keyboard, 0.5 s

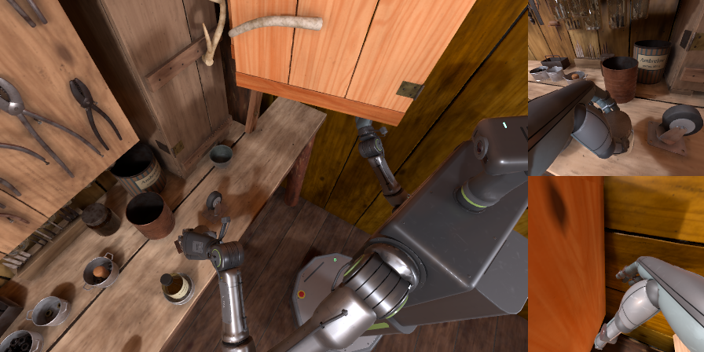R 376 730 886, -71 -51 49, 58 -3 81, 114, tips 18 -13 147, 25 124 148, 5 125 149, -15 125 145, -33 123 122. L -213 930 343, -4 86 52, 100 5 -1, 56, tips 18 -19 148, 25 -92 149, 5 -94 149, -15 -88 145, -33 -90 130. Camera 2032, 1 84 54, 100 -2 0

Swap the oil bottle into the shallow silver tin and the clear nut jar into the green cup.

L> a48 r33 w88 q10 x16 thumb 1 -5 -3 index 0 1 0 middle -1 2 0 ring 0 6 -2 little 0 2 0
